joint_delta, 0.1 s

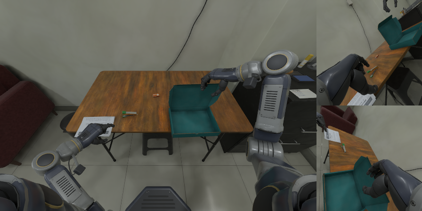R joints 40 57 -24 95 67 -104 -25, 514 -231 290, 12 13 -98, 66 73 18, 36, tips 15 21 124, 21 72 126, 4 72 125, -12 73 121, -27 74 109. L joints 61 -8 -11 116 69 -90 -71, 395 249 112, 48 -31 -82, -69 45 -57, 43, tips 15 -7 124, 15 -87 125, 6 -43 74, -10 -40 66, -21 -39 60. Torso joints 529. Base. Head 0 48. Camera 111 -1 638, 67 0 -74, 0 -100 0

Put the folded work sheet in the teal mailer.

R500500500500500500500499t500500500i500499500m500500500r500500500l500500500 L538482546433568518418486t500491500i500508500m500500500r500500500l500500500 B500500500 E499500
